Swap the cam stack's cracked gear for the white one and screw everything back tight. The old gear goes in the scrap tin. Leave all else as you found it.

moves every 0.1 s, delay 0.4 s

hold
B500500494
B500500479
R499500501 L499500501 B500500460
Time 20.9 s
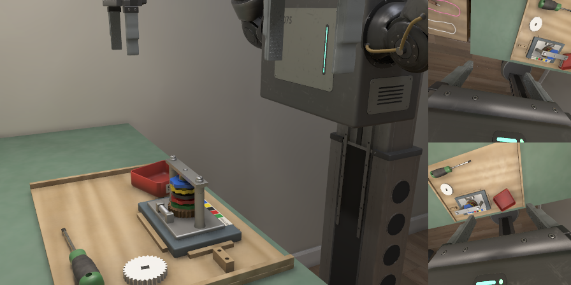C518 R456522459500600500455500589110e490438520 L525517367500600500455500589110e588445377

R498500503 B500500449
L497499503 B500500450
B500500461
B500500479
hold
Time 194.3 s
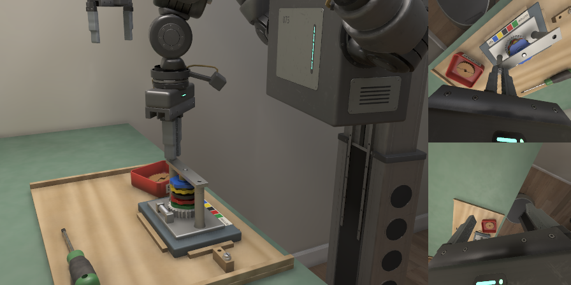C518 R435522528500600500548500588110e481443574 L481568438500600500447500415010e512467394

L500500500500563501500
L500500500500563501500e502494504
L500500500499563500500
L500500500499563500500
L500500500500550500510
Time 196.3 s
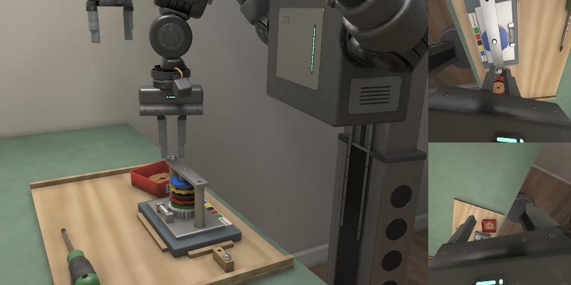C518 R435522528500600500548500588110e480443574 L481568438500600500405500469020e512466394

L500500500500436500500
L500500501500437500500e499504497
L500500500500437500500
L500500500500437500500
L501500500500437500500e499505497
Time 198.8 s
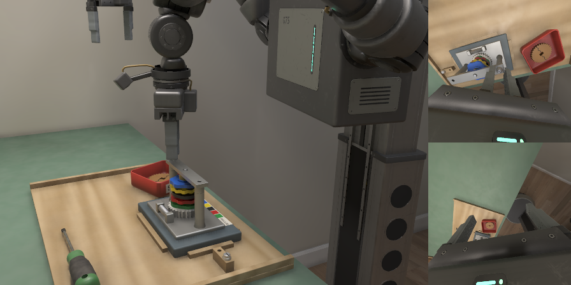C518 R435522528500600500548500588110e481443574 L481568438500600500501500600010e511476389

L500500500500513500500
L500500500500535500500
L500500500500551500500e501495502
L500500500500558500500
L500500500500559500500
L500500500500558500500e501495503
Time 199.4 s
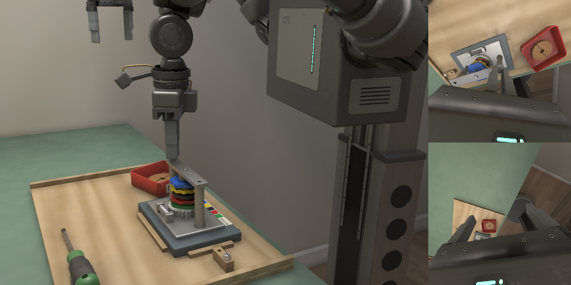C518 R435522528500600500548500588110e481443574 L481568438500600500522500597010e511476389

L500500500500558500500
L500500500500558500500
L500500500499558500500e500495504
L500500500499559500500
L500500500500559500500e501494504
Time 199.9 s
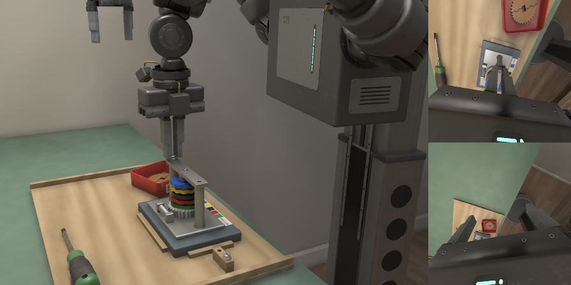C518 R435522528500600500548500588110e481443574 L481568438500600500595500530010e511474390

L500500500500559500500
L500500500500559500500
L500500500500559500500e501494503
L500500500500559500500
L500500500500559500500
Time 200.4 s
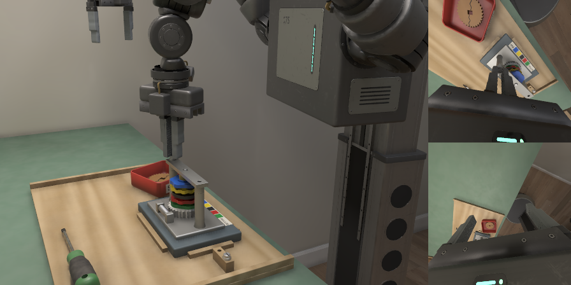C518 R435522528500600500548500588110e481443574 L481568438500600500574500433010e512471391

L500500500500559500500e502495503
L500500500500558500500
L500500500500559500500
L500500500500558500500e501494504
L500500500500559500500
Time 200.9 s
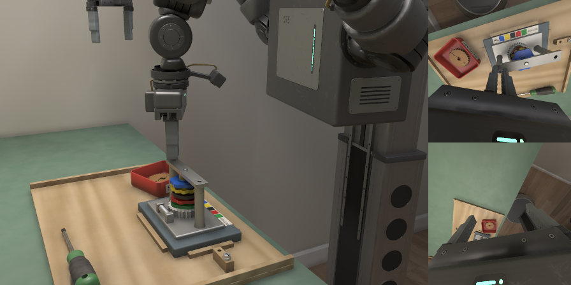C518 R435522528500600500548500588110e480443574 L481568437500600500480500402010e512469393

L500500500500558500500
L500500500500558500500e501495504
L500500500500559500500
L500500500500559500500
L500500500500559500500e501494504
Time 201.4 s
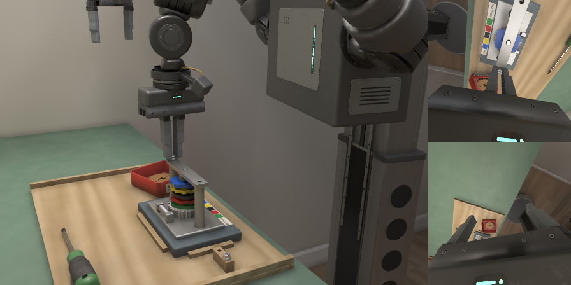C518 R435522528500600500548500588110e481443574 L481568437500600500405500467010e513466394

L500500500500559500500
L500500500500559500500
L500500500500546500510
L500500500500524500500
hold
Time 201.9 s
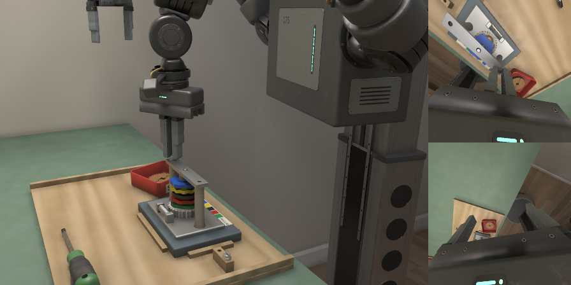C518 R435522528500600500548500588110e481443574 L481568437500600500424500565010e513463397

hold
L500500500500488500500e500499502
L501500500500467500500
L501500500500451500500
L500500500500445500500
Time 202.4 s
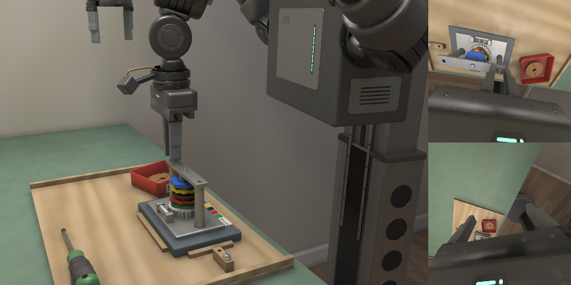C518 R435522528500600500548500588110e480443574 L481568437500600500458500591020e513463397

L500500500500444500500e499504498
L500500500500443500500
L500500500500444500500
L500500500500445500500e499504497
L500500500500444500500
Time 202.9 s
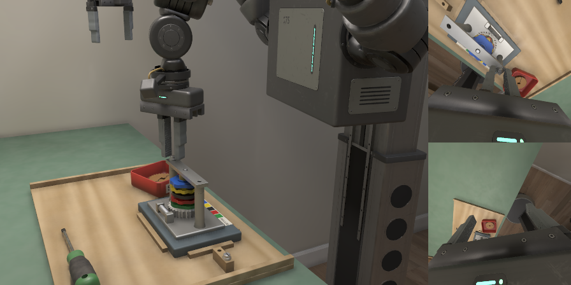C518 R435522528500600500548500588110e481443574 L481568437500600500406500534020e513465396

L500500500500444500500
L500500500500444501500e499504497
L500500500500444501500
L501500500500444500500
L501500500500444500500
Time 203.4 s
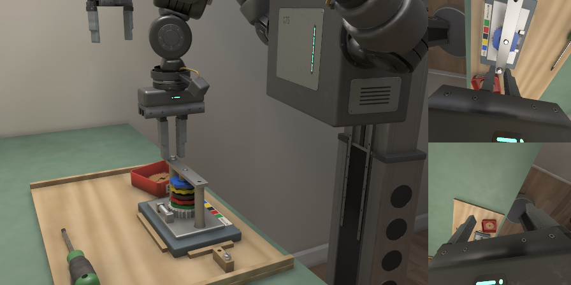C518 R435522528500600500548500588110e481443574 L481568437500600500420500440020e512467394

L500500500500443500500e500503498
L500500500500444500500
L500499501500456500500
L500499501500477500500
hold
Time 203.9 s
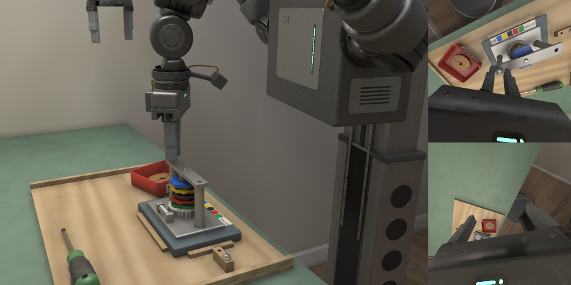C518 R435522528500600500548500588110e481443574 L481568437500600500508500400020e512470392

hold
L500500499500500500480
hold
hold
hold
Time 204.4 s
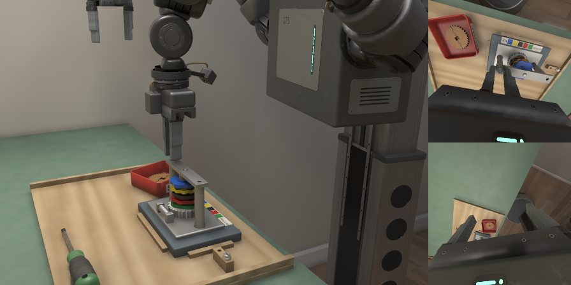C518 R435522528500600500548500588110e481443574 L481568438500600500546500411020e512471392

L500500500500504500500
L500500500500522500500
L500500500500542500500e501495503
L500500500500553500500
L500500500500556500500
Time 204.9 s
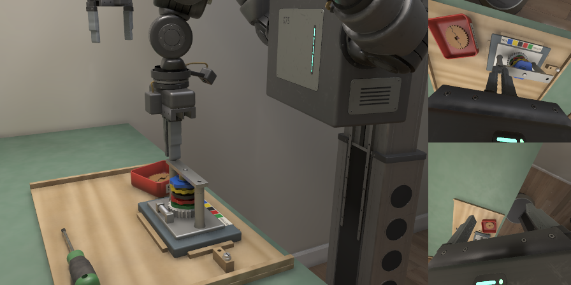C518 R435522528500600500548500588110e481443574 L481568437500600500544500410010e512471392

L500500500500556500500e501494504
L500500500500556500500
L500500500500556500500
L500500500500556500500
L500500500500557500500e501494505
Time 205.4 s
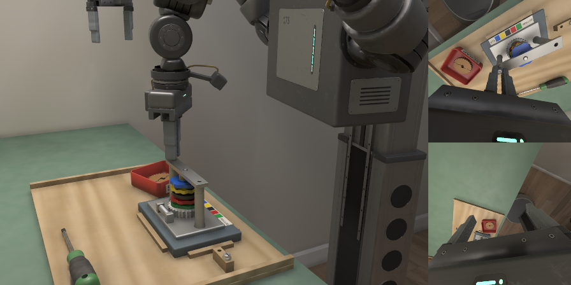C518 R435522528500600500548500588110e481443574 L481568438500600500460500408010e512468393

L500500500500556500500
L500500500500556500500
L500500500500556500500
L500500500500556501500e501493505
L500500500500556501500
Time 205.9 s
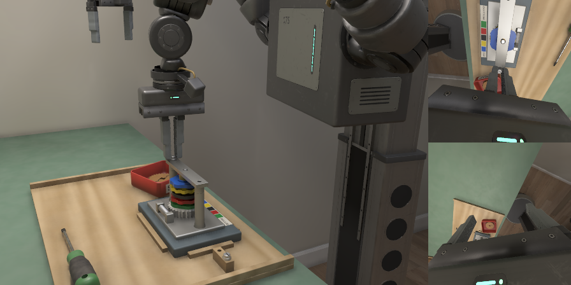C518 R435522528500600500548500588110e481443574 L481568438500600500401500484010e513466395

L500500500499556500500
L500500500499553500510
L500500500500534500500
L500500500500514500500
hold
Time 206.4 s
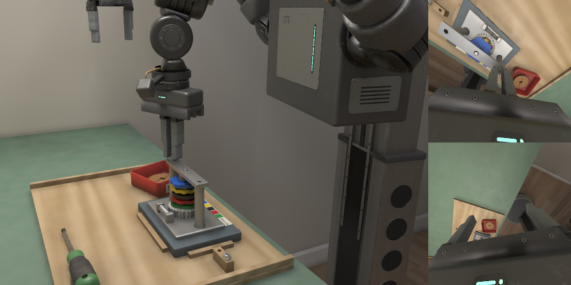C518 R435522528500600500548500588110e480443574 L481568438499600500432500574010e513463397

hold
L500496500500500500500
L501493500
L501490500500498500500
L501490500500496500500
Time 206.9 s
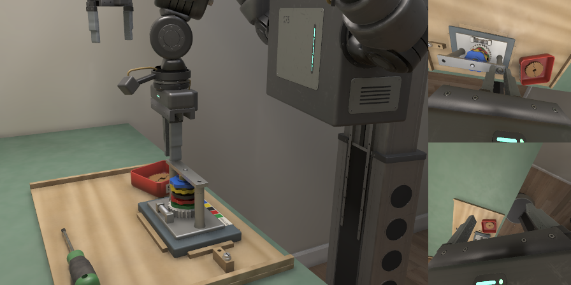C518 R435522528500600500548500588110e480443574 L481568437499600500458500591020e513463397

L500490500500496500500e506492502
L500492501500496500500e505493502
L500496501e502497501
Le501499500
hold
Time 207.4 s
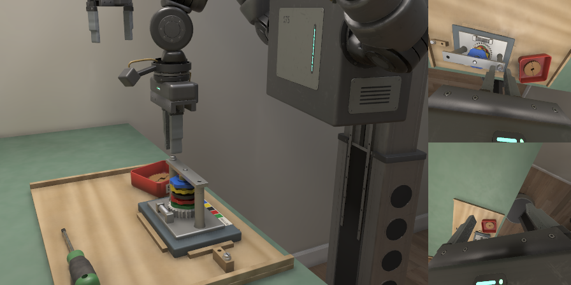C518 R435522528500600500548500588110e480443574 L481564437499600500454500589020e515460397

hold
hold
L504495493500492500500
L508490484500483500503
L514489472500479500500e521500471
L520492462500479500500e527507461
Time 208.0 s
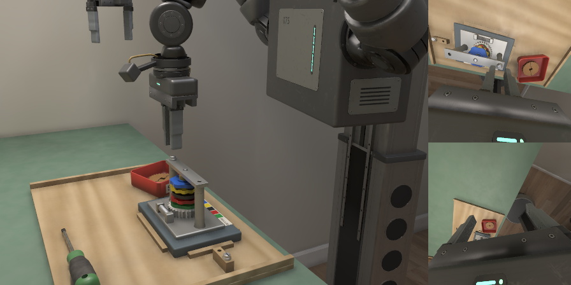C518 R435522528500600500548500588110e481443574 L481563438499600500452500588020e516459398

L524497456501480500500e531515454
L525502452500480500500e534519453
L525507452500480499500e534521457
L524512454500480499500e533528459
L523519456500479500500
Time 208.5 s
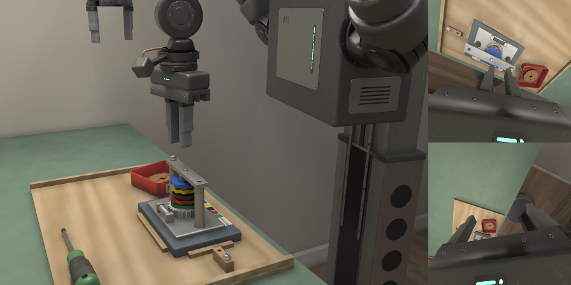C518 R435522528500600500548500588110e481443574 L488559425499600500429500570023e528461382

L521527459499479500500
L518535465499480500500
L515541472500480499500
L510541482500480500500e506535485
L506538490500479500500e501533489
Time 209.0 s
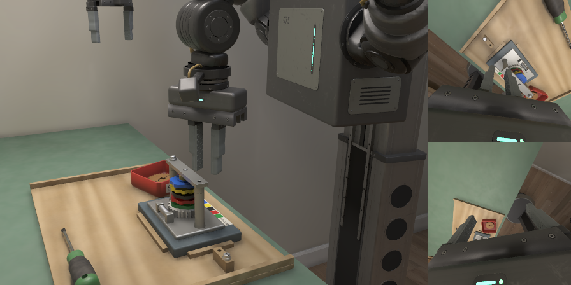C518 R435522528500600500548500588110e481443574 L500565401499600501408499540023e545475362

L502528496500480500500
L501518498500481500500
L500509500499488500500
hold
hold
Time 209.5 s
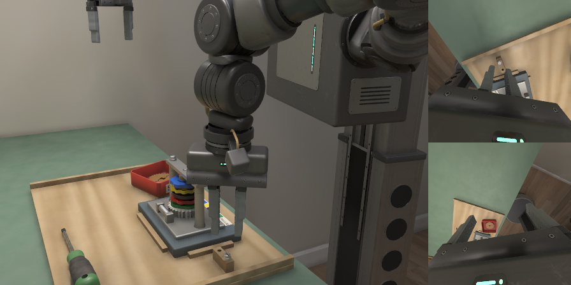C518 R435522528500600500548500588110e481443574 L506585391500600501400500504023e548491355

hold
hold
L500503500
L500506500
L499506500
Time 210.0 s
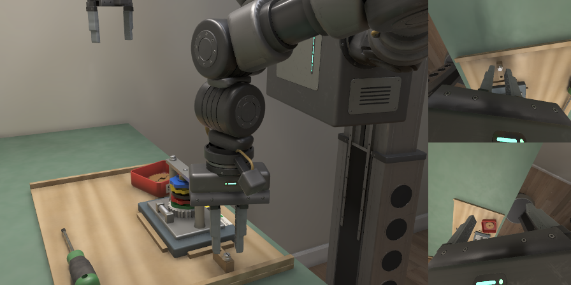C518 R435522528500600500548500588110e481443574 L506589390500600500401500490023e547492355

L499505500
hold
hold
hold
L501499500500500500477
hold
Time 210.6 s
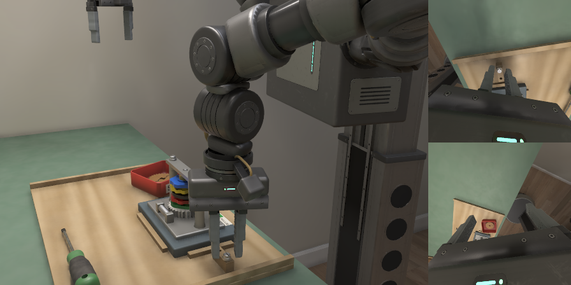C518 R435522528500600500548500588110e481443574 L505591390500600500400500490023e546494355

L500500500
hold
hold
hold
hold
hold
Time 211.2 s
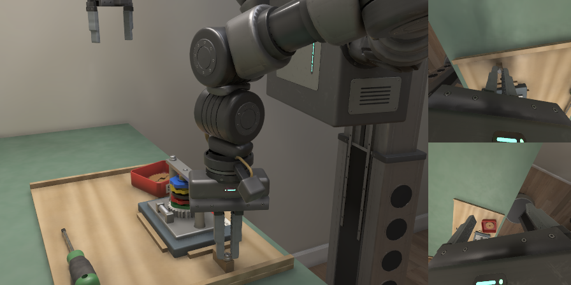C518 R435522528500600500548500588110e481443574 L506591390500600500400500490010e546494355

L500492500
L500484500500497500500
L499482502500482500500
L498485504500465500500
L497487506500452500500e498490503
L497488507500445500500e496492504
L496489508500442500500e495493504
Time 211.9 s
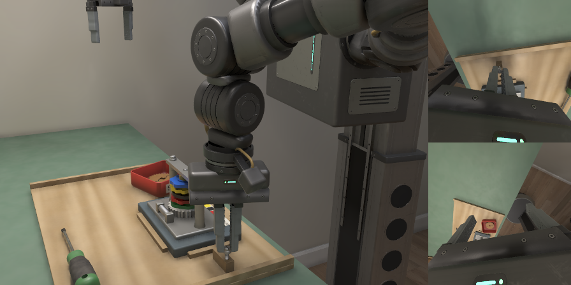C518 R435522528500600500548500588110e481443574 L505586391500600500402500480009e547491355

L496490508501441500500e496494504
L496489508500441500500e496493503
L496489508500441500500e495493504
L496490509500441500500e494493505
L495490509500441500500e494493505
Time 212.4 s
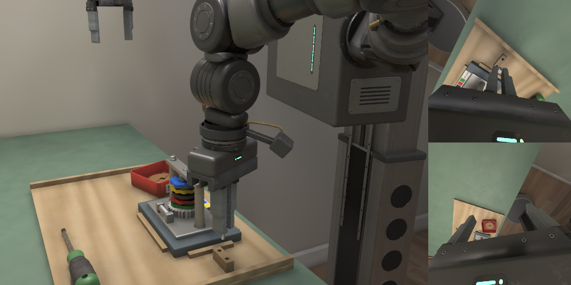C518 R435522528500600500548500588110e481443574 L504580394500600500459500409009e546488356

L496490509500441500500e494493505
L496490509500440500500e494493505
L496491509500441500500e494494505
L495491509501441500500e494494506
L495491510501441500500e494493506
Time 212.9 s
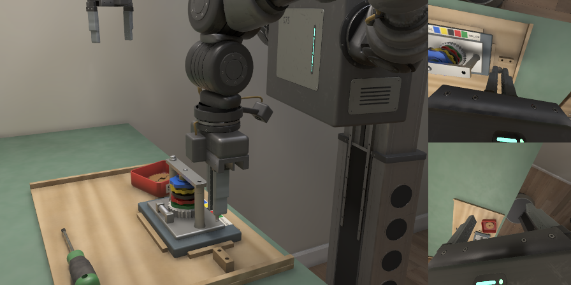C518 R435522528500600500548500588110e481443574 L501575398500600500558500419009e543484359

L495491510500441500500
L496491510500441499500
L495491510501440499500
L495491509501441500500e495493506
L495491509500441500500e494491507
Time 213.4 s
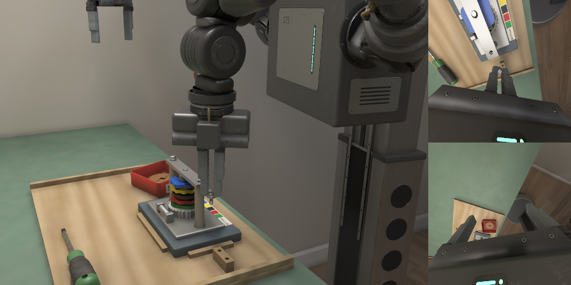C518 R435522528500600500548500588110e481443574 L499570403499600500600501509009e539481362

L496492510500441500500e493493507
L495493511500442500500e493490509
L495495511500450500500e493486512
L495496510501461500500e494489510
L497498506501478500500
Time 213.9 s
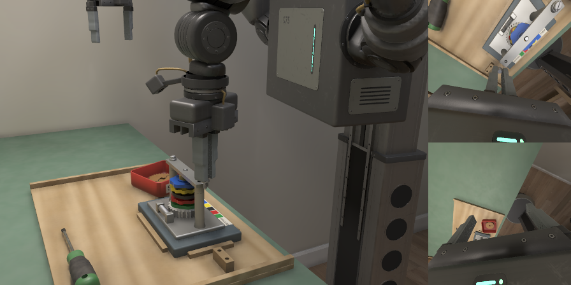C518 R435522528500600500548500588110e480443574 L497566408500600500541500591009e536478365

hold
L500500500500499500500
L500500500
hold
hold
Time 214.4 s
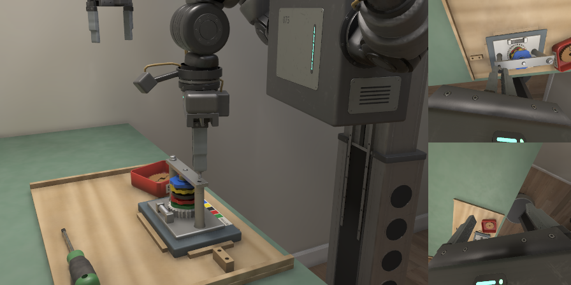C518 R435522528500600500548500588110e480443574 L495564412500600501486499599009e533474369

L500500500500499500500
hold
L500500500500500500500
hold
hold
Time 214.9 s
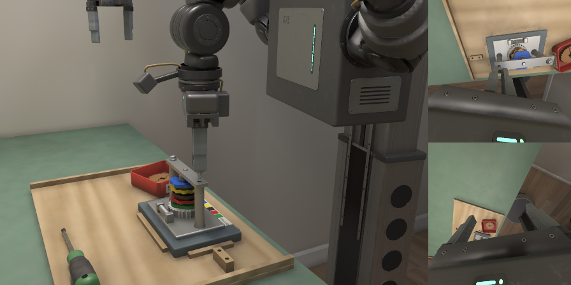C518 R435522528500600500548500588110e480443574 L494564412500600500485500599009e533474369

L500501500
L500502499
L500504499
L501506500
L501507500
L500507500
hold
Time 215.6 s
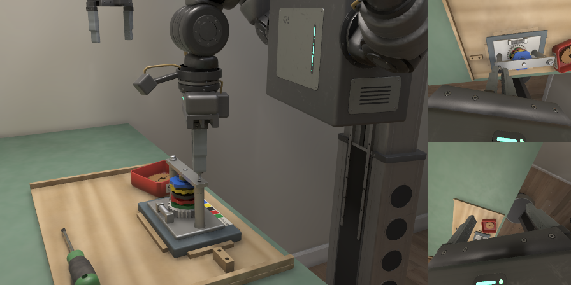C518 R435522528500600500548500588110e480443574 L494565412500600500485500599009e533474369

hold
hold
hold
hold
L501500500500525500500
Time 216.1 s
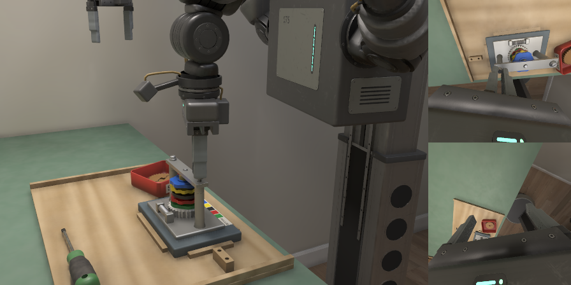C518 R435522528500600500548500588110e480443574 L494567412499600500485500599009e532476368

L500500500500549500500e500498501
L500500500499561500500
L500500500499562500500
L500500500500563500500e500498501
L500500500500563500500
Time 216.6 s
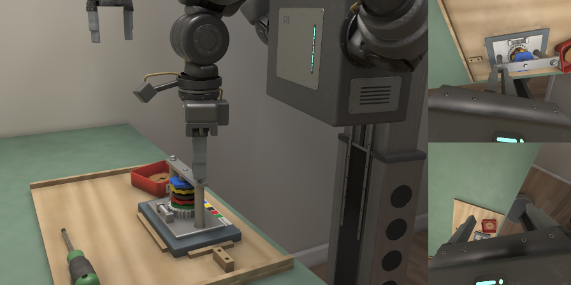C518 R435522528500600500548500588110e480443574 L494567412500600501508499600009e532476368

L501500500500563501500
L501500500500563501500e501498501
L501500500500563500500
L501500500499562500500
L501500500499563500500e499498502
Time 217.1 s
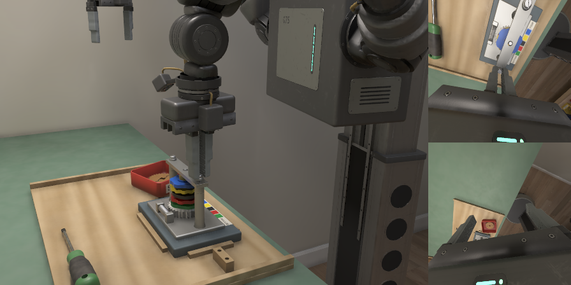C518 R435522528500600500548500588110e480443574 L494567412500600500593500538009e532475369

L501500500500563500500
L501500500500563500500e501497501
L501500500500562500500
L501500500500563500500
L501500500500563500500e500497502
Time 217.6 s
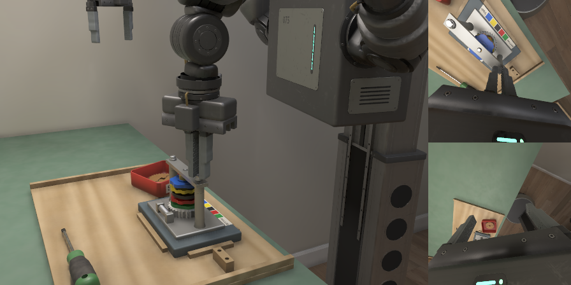C518 R435522528500600500548500588110e481443574 L494568412500600500574500433010e532474369

L501500500500563500500
L501500500500563500500
L501500500500563500500e500498501
L501500500500563500500
L501500500500563501500
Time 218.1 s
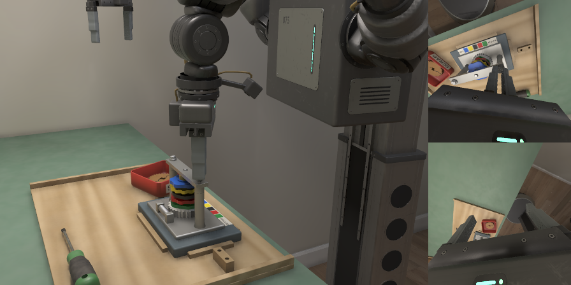C518 R435522528500600500548500588110e481443574 L494568412500600500473500404010e532473370

L501500500500563501500e501498501
L500500500499563500500
L500500500499563500500
L500500500500562500500e500498502
L500500500500559500511
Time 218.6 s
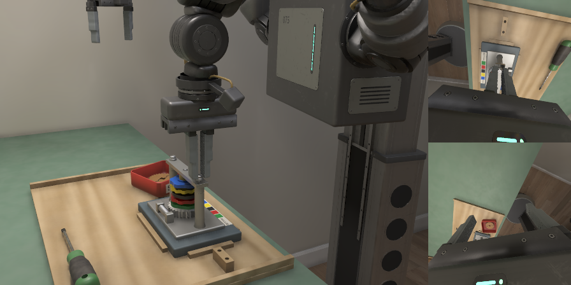C518 R435522528500600500548500588110e480443574 L494568412499600501402499482010e533472370

L500500500500538500500
L500500500500515500500
hold
L500500500500496500500
L500499500500475500500
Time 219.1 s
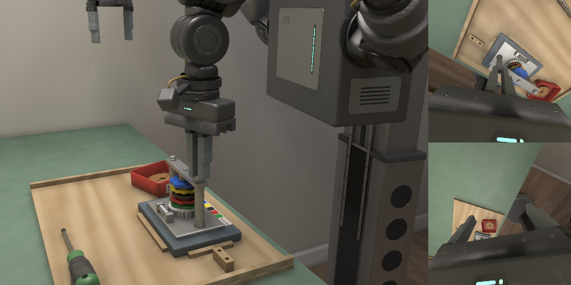C518 R435522528500600500548500588110e481443574 L494568412499600500437499577019e532471371

L500499500500452500500
L500500500500440500500e500500500
L501501500500438500500
L501500500500436500500
L500499500501436500500e501501499
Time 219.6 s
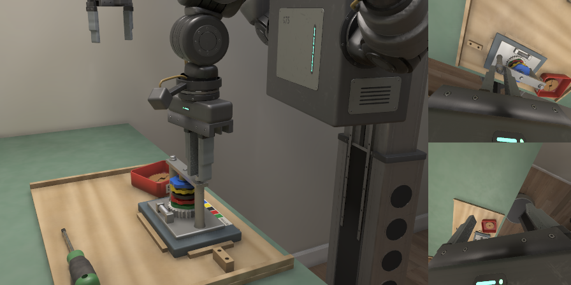C518 R435522528500600500548500588110e481443574 L494568412500600500424499565021e532472370

L500500500501436500500
L500500500500437500500
L500500500500437499500e499501500
L500500500500437500500
L500500500500437500500
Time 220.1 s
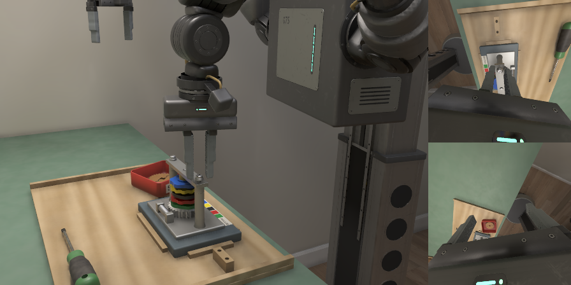C518 R435522528500600500548500588110e481443574 L494568412499600500408500461021e532473370

L501500500500437500500e500501499
L500500500500436500500
L500500500500437500500
L500500501500437500500e500501499
L500499500500437500500
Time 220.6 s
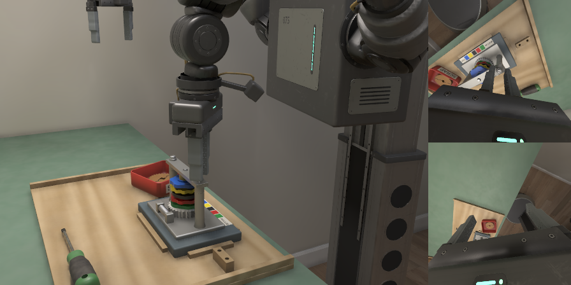C518 R435522528500600500548500588110e481443574 L494568412500600500495500400021e532474369

L500499500500437500500e500500500
L500500500501436500500
L500500500501437500500e501501499
L500500500500437500500
L500500500500437499500
